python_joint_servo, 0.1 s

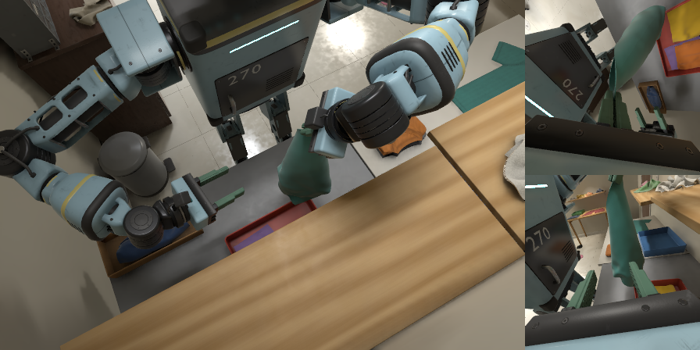R joints 77 81 -75 120 157 -58 -87, 328 -209 359, -12 95 -28, 99 13 0, 55. L joints 123 10 -91 79 143 -98 125, 350 -28 472, -52 -14 -84, 68 -66 -31, 2. Torso joints 500. Base. Camera 610 -234 1045, -35 13 -93, 47 88 -6
right.servo_j([1.350, 1.409, -1.315, 2.090, 2.734, -1.010, -1.521])
right.gripper.move(0.055)
left.servo_j([2.152, 0.167, -1.590, 1.384, 2.495, -1.706, 2.178])
left.gripper.move(0.002)
torso.move(0.500)
base.move(0.000, 0.000, 0.000)

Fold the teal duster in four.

left.servo_j([2.151, 0.167, -1.590, 1.383, 2.495, -1.707, 2.178])
left.gripper.move(0.003)
